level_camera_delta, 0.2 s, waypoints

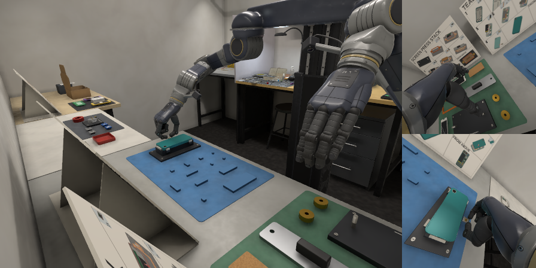R -147 356 839, -2 100 -3, -80 -3 -59, 2, tips 17 34 106, 18 58 108, 6 44 68, -10 41 61, -21 40 55. L 208 194 388, 0 100 0, 77 0 63, 96, tips 15 12 123, 21 -106 124, 4 -106 125, -13 -107 122, -28 -104 102. Base. Camera 386, -2 38 93, 100 5 0

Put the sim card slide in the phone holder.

R514500511501501499498t500502499i500498499m500500500r500500500l501500500 L500500500500500500500 B500500500
